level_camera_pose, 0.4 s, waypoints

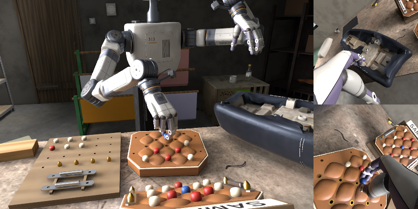R 23 352 641, 0 100 0, 53 0 -85, 11, tips 15 32 124, 23 59 126, 7 58 126, -10 42 59, -22 40 53. L 344 126 912, 0 100 0, -38 0 92, 96, tips 15 12 123, 21 -106 124, 4 -106 125, -13 -107 122, -28 -104 102. Base. Camera 436, -1 36 93, 100 2 0
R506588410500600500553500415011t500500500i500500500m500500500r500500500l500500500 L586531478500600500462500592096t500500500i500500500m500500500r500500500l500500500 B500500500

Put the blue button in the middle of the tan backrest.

R506591410500600500553500415000t500507498i499496499m500496499r500500501l501500500
